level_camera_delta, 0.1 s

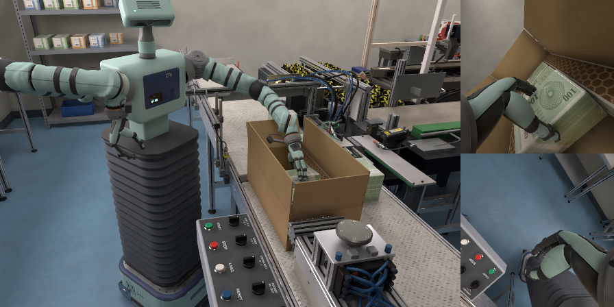R -273 446 883, 61 76 20, -73 65 -24, 24, tips 12 21 104, 18 58 105, 3 58 105. L 246 641 1079, 9 97 -23, -22 25 94, 77, tips 13 8 104, 18 -82 105, 3 -82 106. Base. Camera 780, 0 46 89, 100 0 0

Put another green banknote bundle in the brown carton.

R499500500500500500499t500500500m501500500 L500509500500500500485t501462500i499527500m500513500 B500500500
